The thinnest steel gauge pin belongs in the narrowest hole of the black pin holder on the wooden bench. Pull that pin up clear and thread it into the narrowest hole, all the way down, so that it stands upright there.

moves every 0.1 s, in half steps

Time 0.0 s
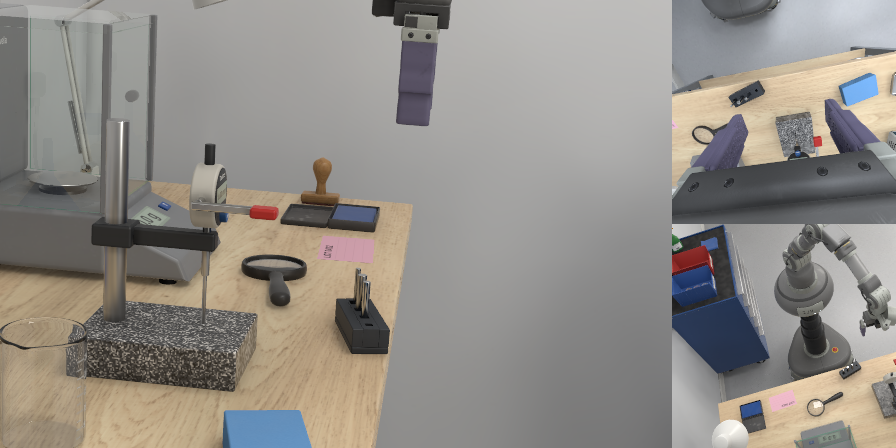C514 R521538509500600500489500401094e592439532

R500500500500500500495
R502504508499498503500
R505512518501498506484
R510522536499496512500
R512532550499494516471
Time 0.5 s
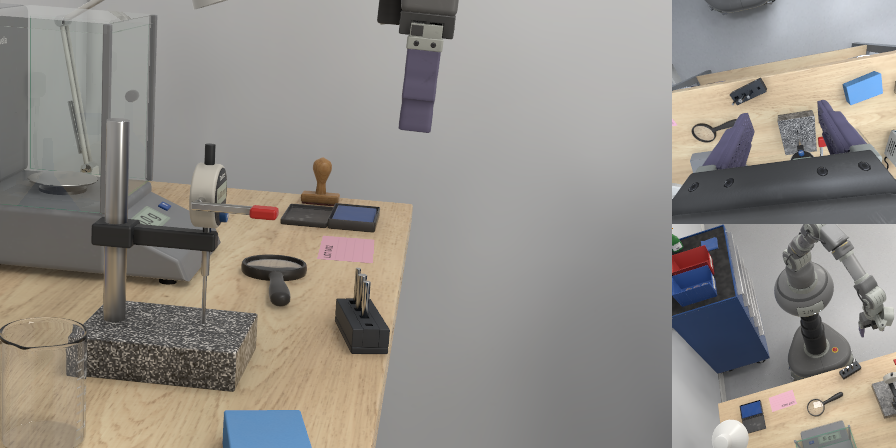C514 R522540513495600500491499400068e593438533

R515544567499490521500
R517554579500488525485
R518560586500488530500
R517564588499488532484
R513566586499488532500
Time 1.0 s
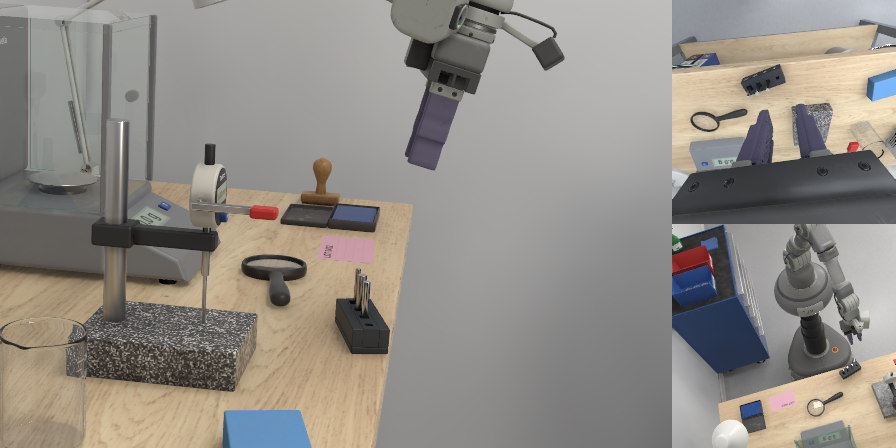C514 R525554532474597497501498400030e597434541

R510570585500488530485
R504572581500488530500
R499578580500488530497
R493578569500488530500
R486576555499490528500
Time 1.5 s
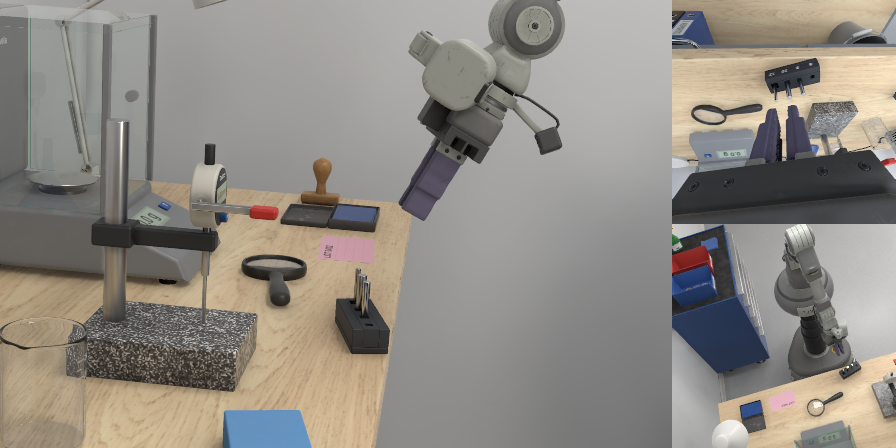C514 R525571549453588494511499401012e587440555

R479568538499490523500
R476558524499492519500
R476544510498494514500
R481532503499496512500
R488518499
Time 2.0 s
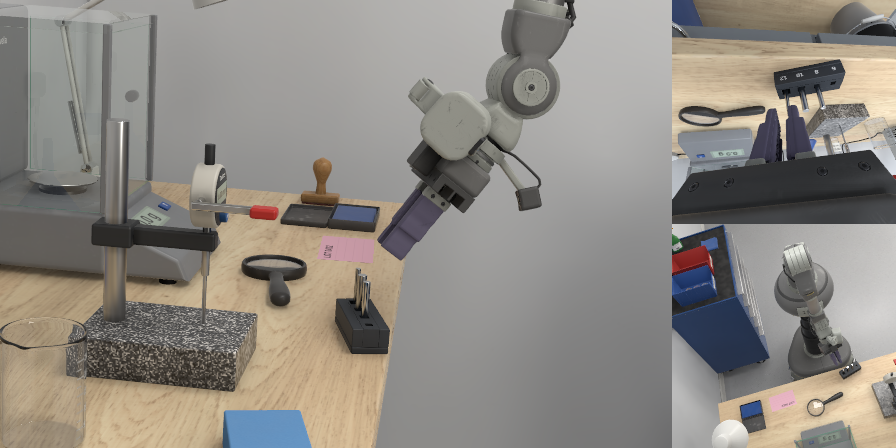C514 R521582553443582490516500401012e575452564

R494508501
hold
hold
R499500498
R492502493
R483508489
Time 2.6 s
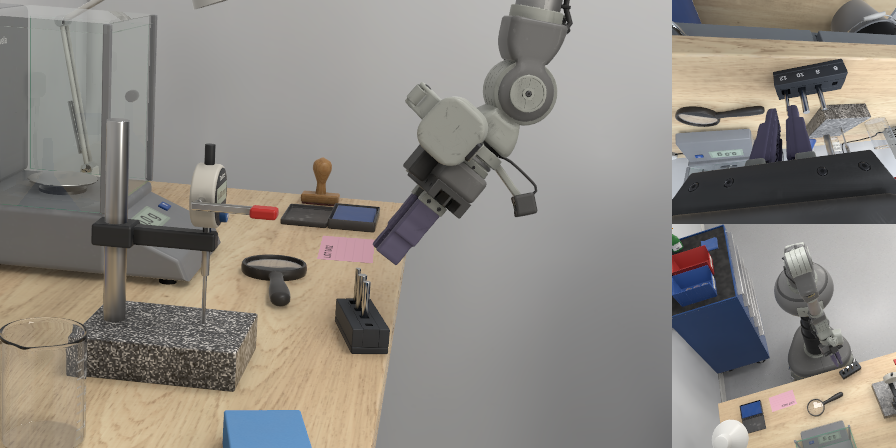C514 R519584553442581490517500401012e573454564

R473518487
R472526490
R474528493
R479526495
R485522497
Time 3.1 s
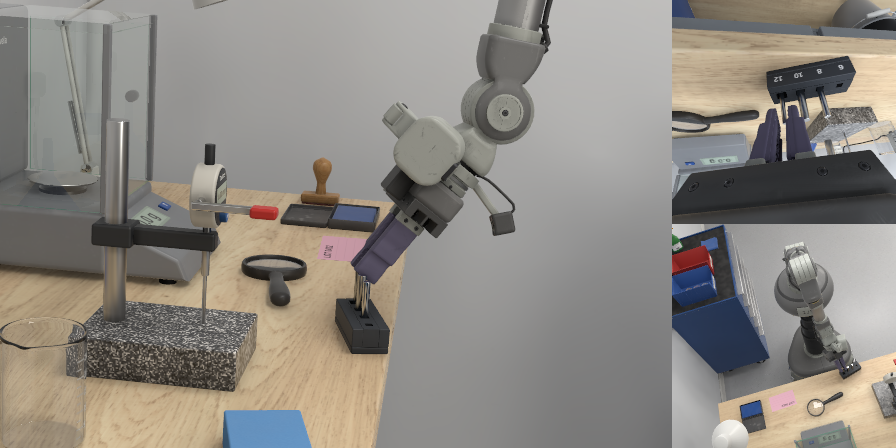C514 R513589551442581490517500401012e568459562

R487518498
R493512499
R495506498
hold
hold
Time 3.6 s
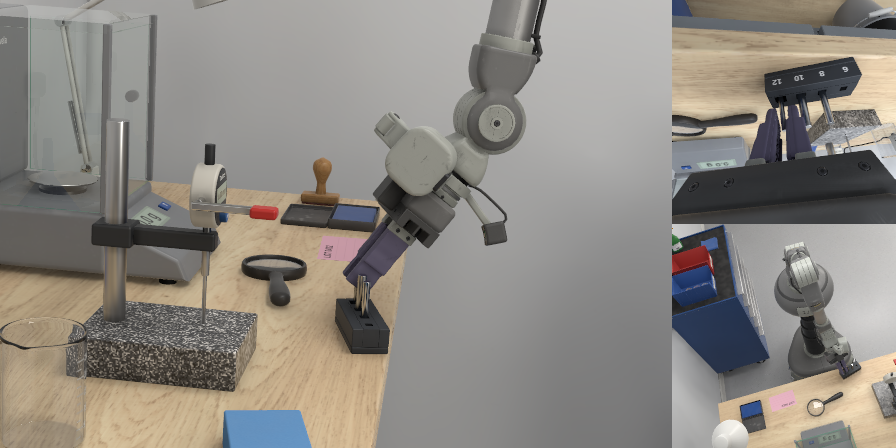C514 R512591550442581490517500401012e566462562

hold
R501500502500500500488
hold
hold
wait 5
R500492500
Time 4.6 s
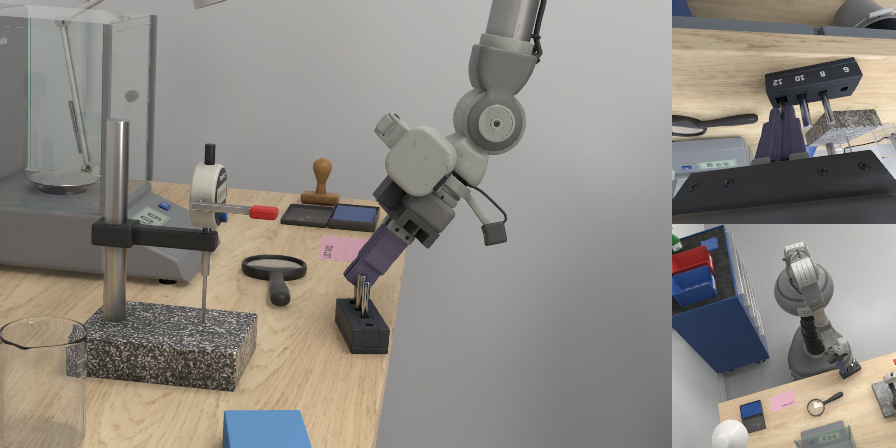C514 R512592551442581490517500401005e566462562

R500482500
R502466499
R502454499
R501442497
R502438495
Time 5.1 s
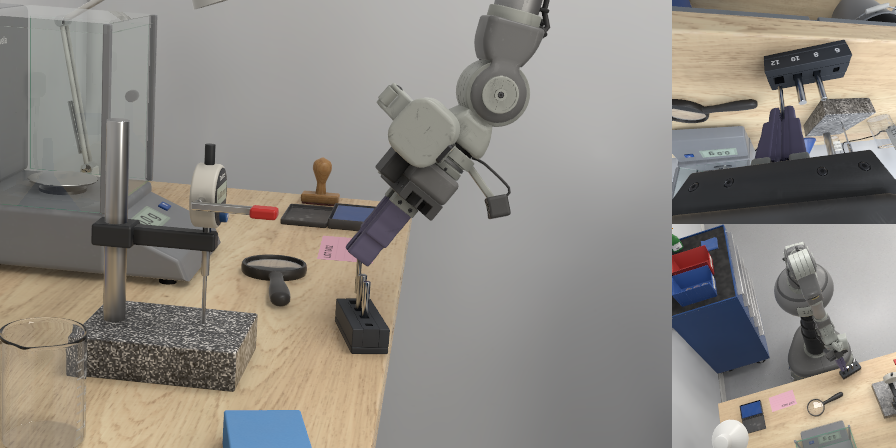C514 R512582550442581490517500401005e571456562

R502440486
R502448478
R504460464
R507474453
R510488445
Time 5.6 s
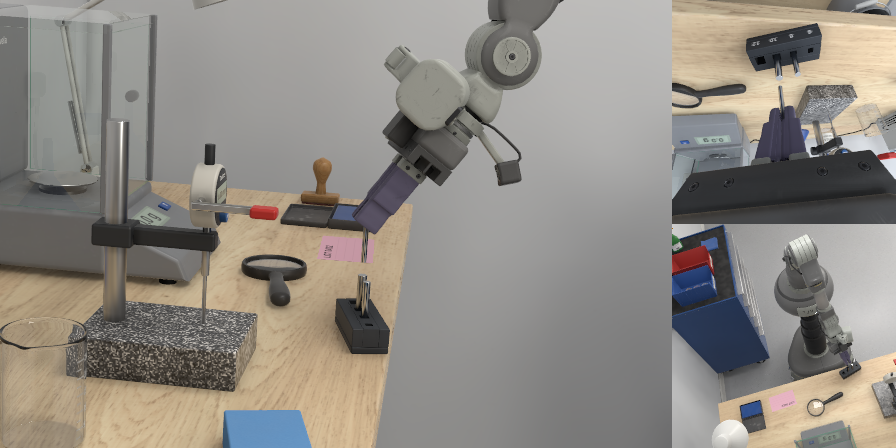C514 R513573543442581490517500401005e578447557

R509500443
R509514448
R508526455
R506534468
R505540479
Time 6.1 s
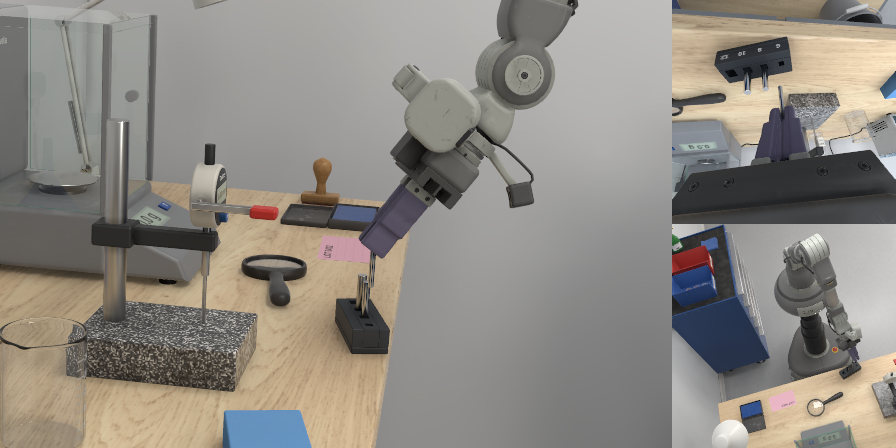C514 R514577534442581490517500401005e576450547

R502540487
R502536495
R501526497
R502518499
R502510499
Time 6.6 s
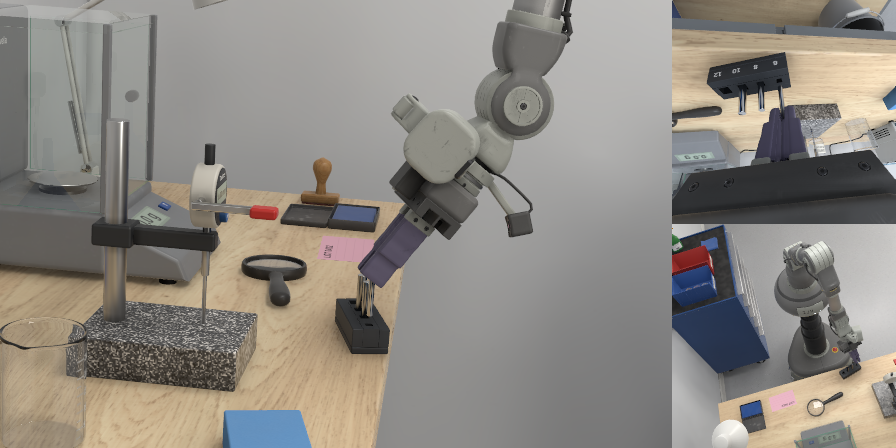C514 R515584532442581490517500401005e571455545

R500506500
hold
hold
hold
R503502501
R503504501
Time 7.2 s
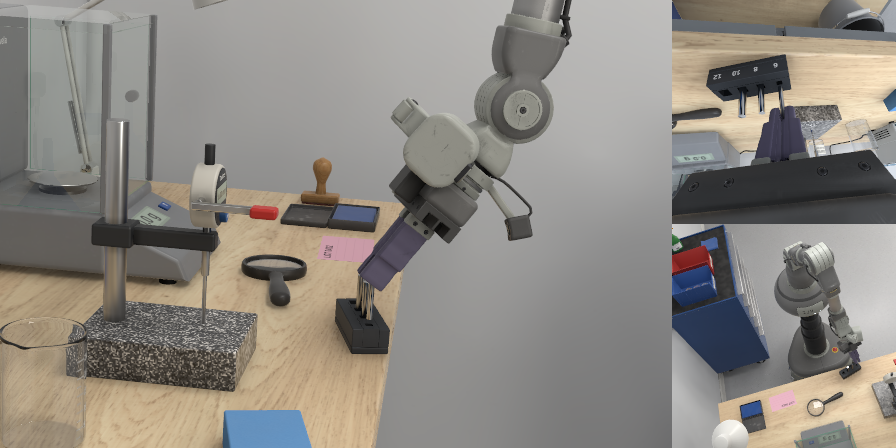C514 R515585532442581490517500401005e570456545

R503506501
R500508500
R500510500
R500510500
hold
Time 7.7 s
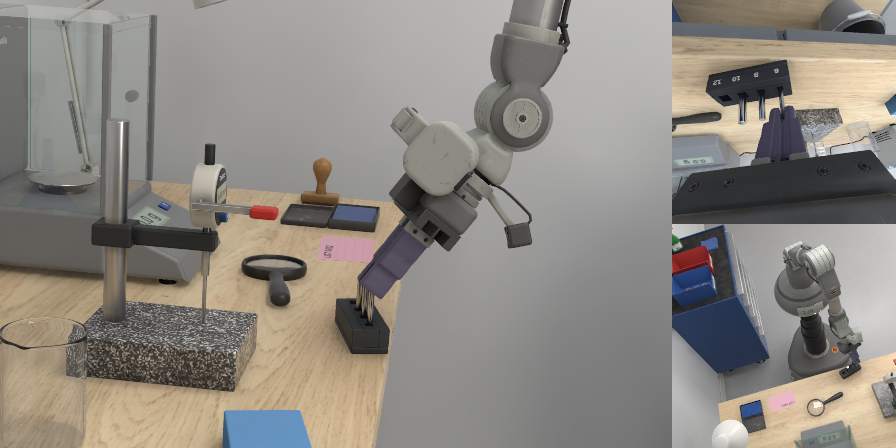C514 R515587532442581490517500401005e569458545

hold
hold
R500506500
R500514500
R500518500
R500518500
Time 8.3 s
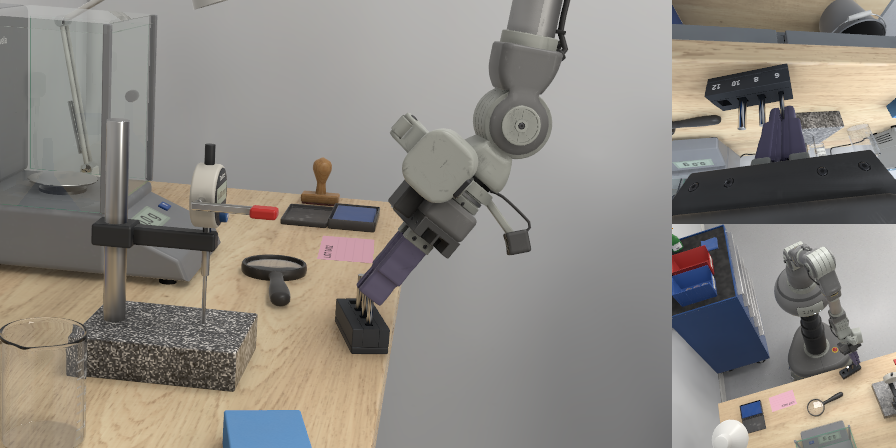C514 R515589532442581490517500401005e568460545

R502514499
R500510500
hold
hold
hold
R503500501500500500510
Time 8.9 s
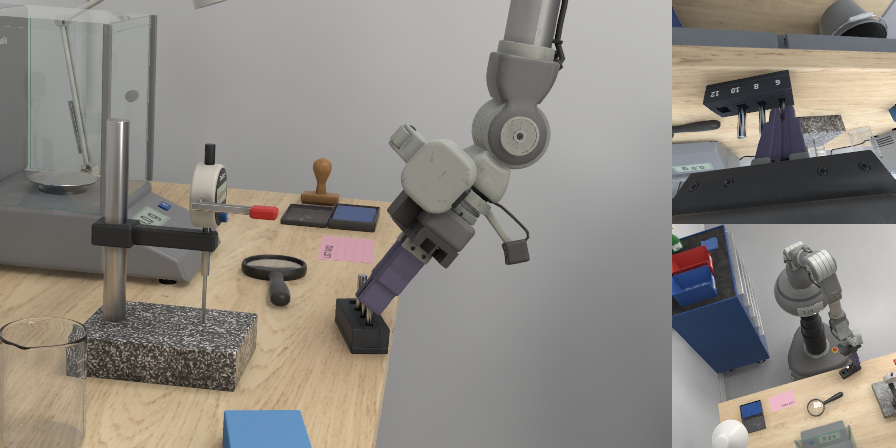C514 R515592532442581490517500401005e566462545

R503500501500500500508
hold
R500500500
hold
hold
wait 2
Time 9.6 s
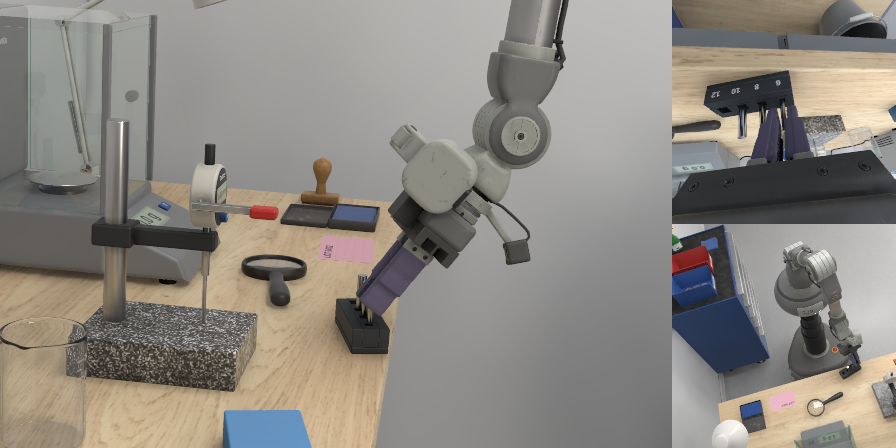C514 R515592532442581490517500401013e566462545

hold
R507492501
R513482502
R524462503
R531446504500500500533
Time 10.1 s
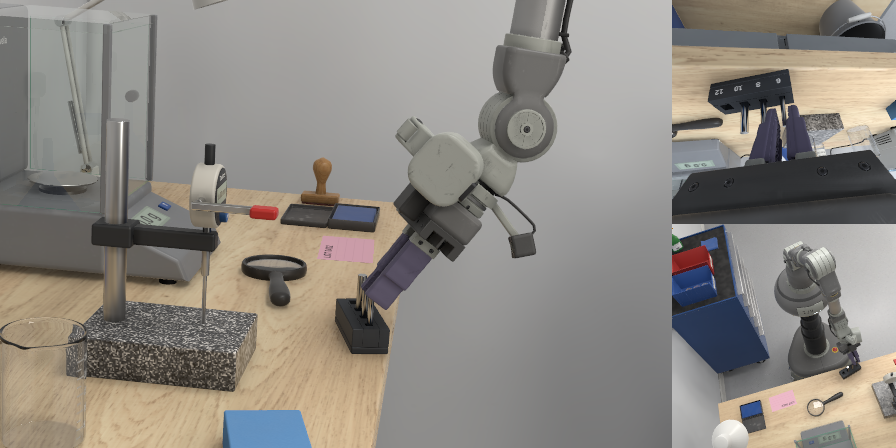C514 R516590532442581490517500401013e568459545

R539426506
R542414507500502500540
R538410507500500500540
R530418505500500500540
R520438503500500500533
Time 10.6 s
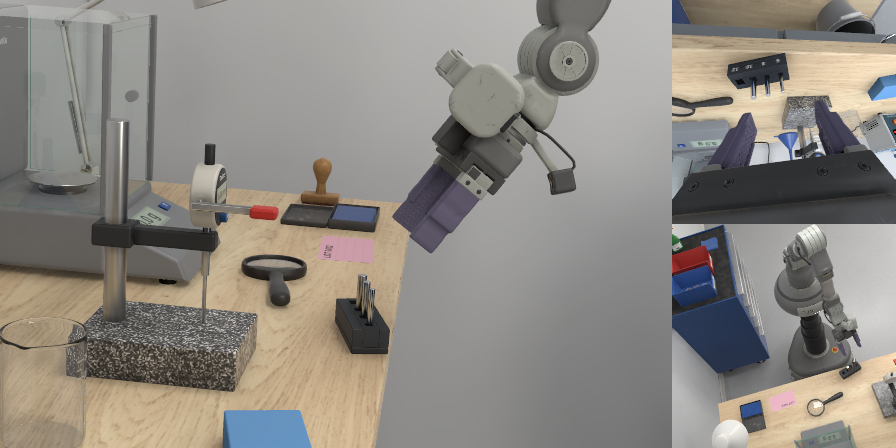C514 R525570534442581490516500401082e584442547

R511460503
R505480502
hold
hold
hold
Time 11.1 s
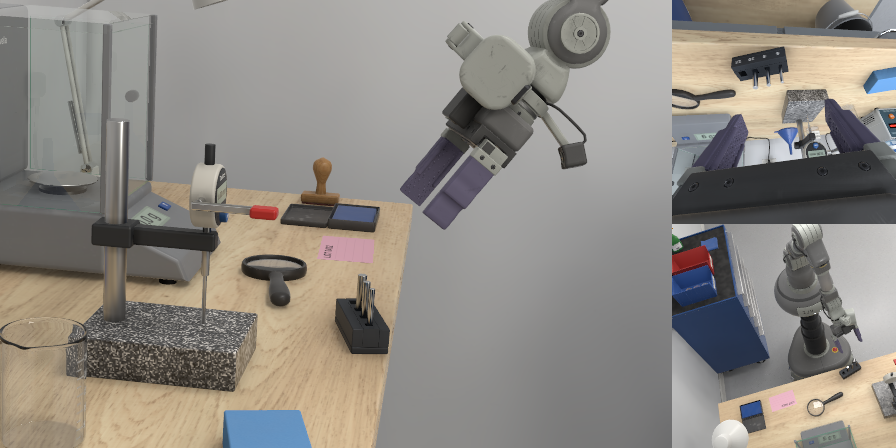C514 R527565534442581490516500401094e589438547

hold
hold
hold
hold
hold
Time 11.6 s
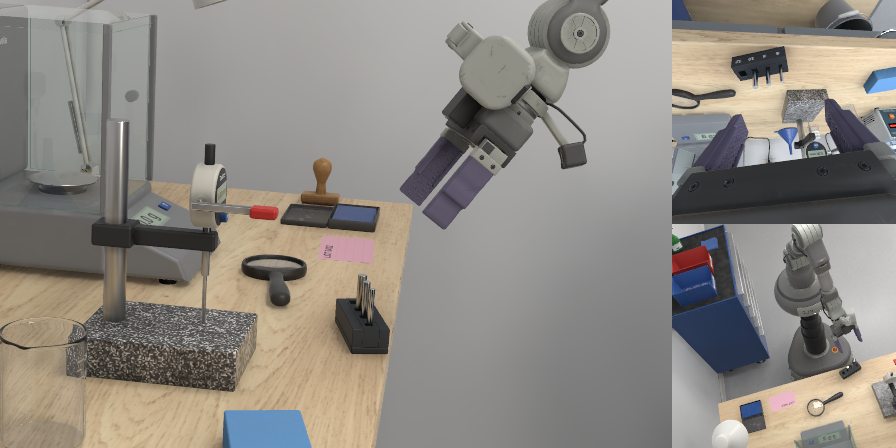C514 R527565534442581490516500401094e589438547

hold
hold
hold
hold
hold
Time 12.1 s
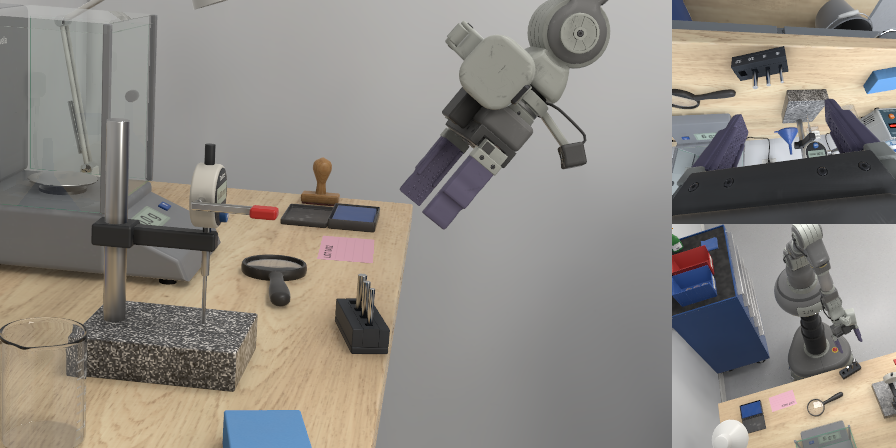C514 R527565534442581490516500401094e589438547

done
